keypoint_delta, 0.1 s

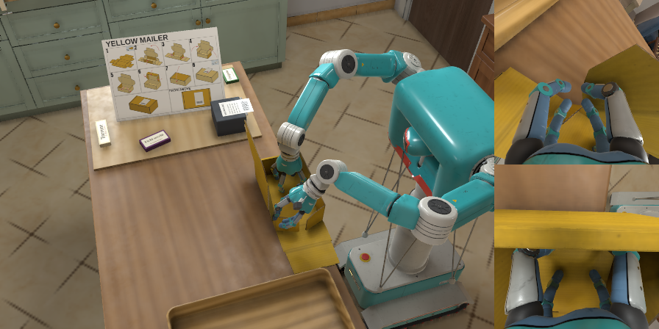R 112 1314 1135, -1 100 0, 88 1 -48, 65, tips 0 -39 123, 39 0 123, 0 39 123, -40 0 123. L 75 1213 904, -65 73 -19, -72 -68 -15, 25, tips 0 18 122, 20 0 123, 0 -20 123, -20 0 123. Base. Camera 1329, -1 73 68, 100 2 0

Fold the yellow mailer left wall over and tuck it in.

R502510501495500502505501498t500499500i501500501m500504501r500500499 L478503482502512534516511514t500502501i500500500m500500500r500500500 B500500500
